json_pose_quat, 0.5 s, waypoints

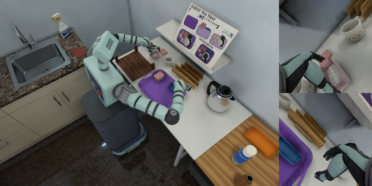R 510 -322 123, 0 0 -100, 100 3 0, 47, tips 12 9 104, 18 69 105, 4 69 105. L 631 236 50, 0 0 -100, -100 7 0, 81, tips 13 15 100, 17 -92 103, 3 -95 102. Base. Camera -168 -834 1318, 26 50 -83, 82 -56 -8
{"right": {"position": [0.510, -0.322, 0.123], "rotation": [0.002, 0.698, 0.716, 0.000], "gripper": 0.047, "thumb": [0.012, 0.009, 0.104], "index": [0.018, 0.069, 0.105], "middle": [0.004, 0.069, 0.105]}, "left": {"position": [0.631, 0.236, 0.050], "rotation": [0.000, 0.681, -0.732, 0.000], "gripper": 0.081, "thumb": [0.013, 0.015, 0.100], "index": [0.017, -0.092, 0.103], "middle": [0.003, -0.095, 0.102]}, "base": [0.000, 0.000, 0.000]}

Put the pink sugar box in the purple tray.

{"right": {"rotation": [0.003, 0.695, 0.719, 0.003]}, "left": {"position": [0.631, 0.236, 0.042], "rotation": [-0.004, 0.679, -0.734, 0.002], "thumb": [0.013, 0.010, 0.103], "index": [0.018, -0.084, 0.106], "middle": [0.003, -0.090, 0.105]}}
